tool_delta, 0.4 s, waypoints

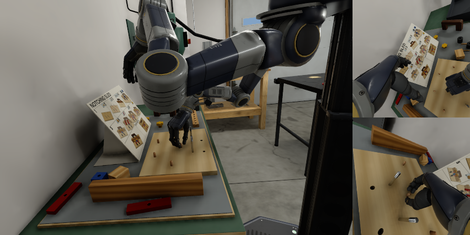R -18 367 704, -3 100 -6, -73 -6 -68, 19, tips 15 30 125, 23 64 126, 6 64 126, -10 42 62, -22 40 57. L -127 82 681, 0 100 0, 72 0 -69, 96, tips 15 12 123, 21 -106 124, 4 -106 125, -13 -107 122, -28 -104 102. Base. Camera 417, -4 33 94, 99 11 0

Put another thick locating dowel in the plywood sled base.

R499500481500500500499t500499500i501499500m500500500r500500503l500500502 L500500500
